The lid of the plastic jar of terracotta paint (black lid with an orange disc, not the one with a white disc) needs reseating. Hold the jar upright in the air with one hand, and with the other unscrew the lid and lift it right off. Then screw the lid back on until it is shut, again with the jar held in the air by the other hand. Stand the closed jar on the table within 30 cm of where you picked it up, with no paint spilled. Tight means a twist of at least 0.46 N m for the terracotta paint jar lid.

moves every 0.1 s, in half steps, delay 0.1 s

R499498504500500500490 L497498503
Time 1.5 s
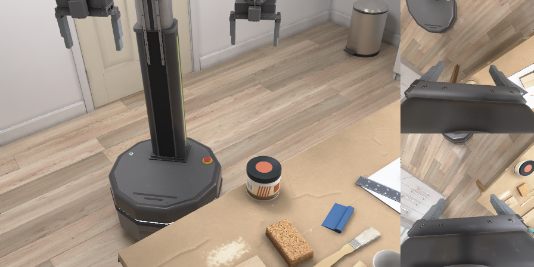C538 R434613476500600500598500482110e411584541 L532647541500600500598500482110e572590602

R497498503500502500500 L499498501501498501500
R497498503500506500500 L500500497502494504500
R496500502500512500500 L501500493503488508500
R494500500500520500500 L501500487506482514500
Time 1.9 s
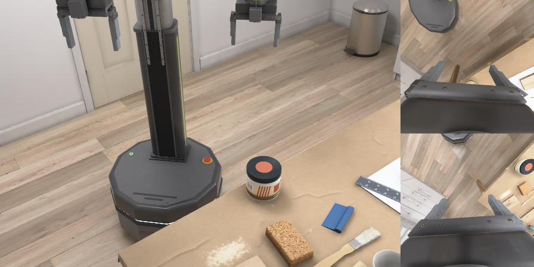C538 R434613476500600500598500479100e411584541 L532647540497600501599503486110e573590602

R494500500499526499500 L501502482509476517500
R494500500499532499500 L502504480509472519500
R493502499500534500500 L502502480509472519500
R493500499500534500500 L501502479509472519500
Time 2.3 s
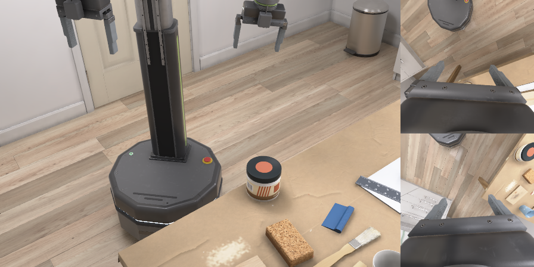C538 R433613475500600500591500458100e410584540 L533648536483598506598517505110e575586598

R492500500500532500500 L501502479509472522500
R492500500500532500500 L502502477509472522500
R493500499500534500500 L502502477509472519500
R494500500500534500500 L502500477509472519500
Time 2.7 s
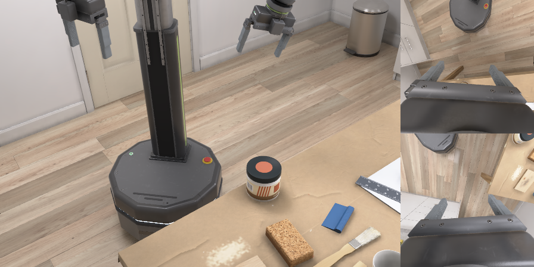C538 R432614474500600500580500439100e409584540 L534648531468594508592530525110e575584595

R494500500500532500500 L502500477509470519500
R493500499499532499500 L502502477511470521500
R493500499499534499500 L501502476511472521500
R493500499500534500500 L501500476509472519500
